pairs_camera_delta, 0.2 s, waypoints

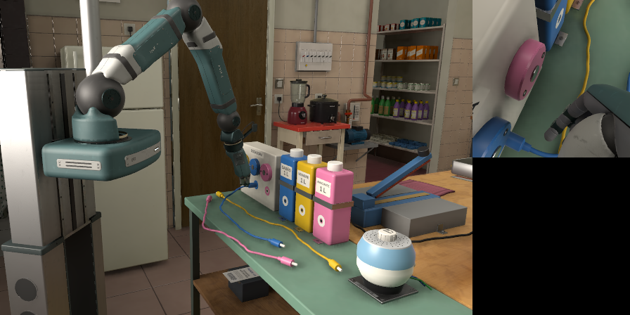R 27 73 1446, 5 50 87, 23 84 -49, 16, tips 16 25 125, 15 69 125, 6 44 73. Base. Camera 488, 1 -98 -22

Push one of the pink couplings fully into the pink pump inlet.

position x=-20 y=-4 z=-6 rotation rx=+1.1 ry=-7.8 rz=-7.0 grip=+1 thumb thumb_x=+1 thumb_y=+0 thumb_z=-1 index index_x=+0 index_y=+0 index_z=+0 middle middle_x=+0 middle_y=+0 middle_z=+2 | base forward=+1 left=+0 turn_left=+0.0
